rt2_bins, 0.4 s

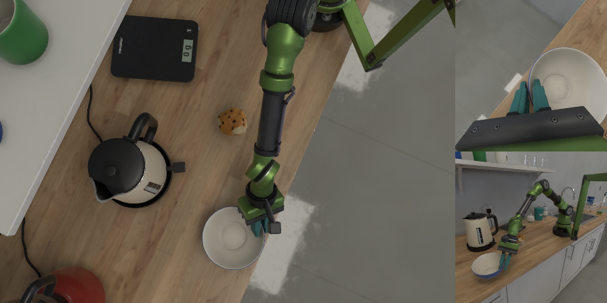R 374 498 49, 18 57 -80, 97 2 23, 14. Camera 429 404 1081, -5 -10 -99, -93 36 1

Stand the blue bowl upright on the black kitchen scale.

0 128 128 128 129 128 128 255
